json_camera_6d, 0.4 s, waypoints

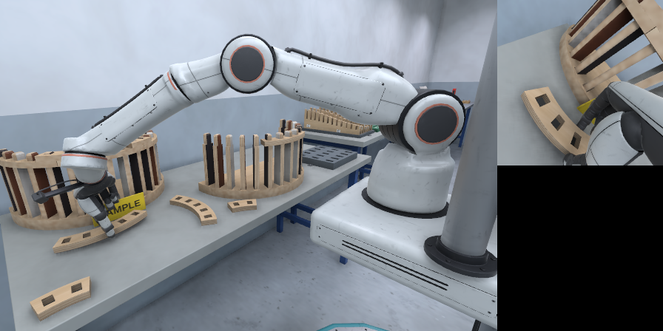R -430 184 772, 17 88 44, -70 -21 68, 29, tips 21 30 177, 21 97 178, 9 62 105, -14 57 94, -30 55 84. Base. Camera 402, -2 -95 -31
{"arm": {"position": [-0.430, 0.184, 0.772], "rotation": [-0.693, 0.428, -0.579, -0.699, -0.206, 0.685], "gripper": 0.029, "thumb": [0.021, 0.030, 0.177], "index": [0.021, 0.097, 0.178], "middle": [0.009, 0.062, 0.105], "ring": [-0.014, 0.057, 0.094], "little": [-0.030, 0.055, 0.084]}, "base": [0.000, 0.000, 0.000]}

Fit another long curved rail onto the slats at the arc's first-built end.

{"arm": {"position": [-0.392, 0.111, 0.778], "rotation": [-0.766, 0.402, -0.502, -0.614, -0.227, 0.756], "gripper": 0.012, "thumb": [0.022, 0.045, 0.174], "index": [0.023, 0.084, 0.175], "middle": [0.009, 0.061, 0.096], "ring": [-0.014, 0.057, 0.086], "little": [-0.029, 0.057, 0.077]}, "base": [0.000, 0.000, 0.000]}
